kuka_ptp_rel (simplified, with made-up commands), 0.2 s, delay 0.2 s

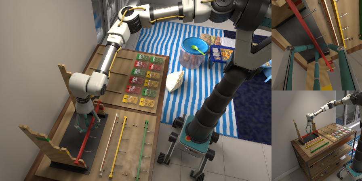R joints 52 69 -68 79 81 -63 -39, 568 -574 153, 18 6 -98, 65 74 16, 25, tips 0 -19 199, 17 9 200, -16 9 199. Torso joints 534. Base. Camera 862 -194 1020, -57 -25 -79, -45 89 4

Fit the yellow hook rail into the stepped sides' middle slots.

PTP_REL {A1 1.09, A2 2.09, A3 0.87, A4 4.60, A5 -0.23, A6 -2.44, A7 2.71}
GRIP(24.7)
